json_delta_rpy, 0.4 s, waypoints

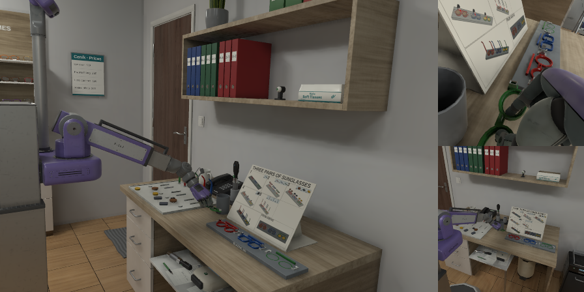R 656 -184 53, 42 -1 -91, -4 -100 0, 4, tips 15 30 122, 15 64 122, 7 33 70, -8 28 64, -17 31 56. Base. Camera -260 -1534 618, 57 81 -15, 82 -57 4

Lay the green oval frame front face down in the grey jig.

{"arm": {"position": {"x": -12.1, "y": -163.9, "z": 3.3}, "rotation": {"roll": -0.4, "pitch": -0.1, "yaw": -0.2}, "grip": 0.00, "thumb": {"thumb_x": 0.9, "thumb_y": 9.4, "thumb_z": -2.6}, "index": {"index_x": 1.1, "index_y": -8.8, "index_z": -1.4}, "middle": {"middle_x": -0.1, "middle_y": 0.0, "middle_z": 0.3}, "ring": {"ring_x": -0.3, "ring_y": 0.3, "ring_z": -0.6}, "little": {"little_x": 0.4, "little_y": 0.0, "little_z": 0.9}}, "base": {"forward": 0.2, "left": -0.1, "turn_left": 0.0}}
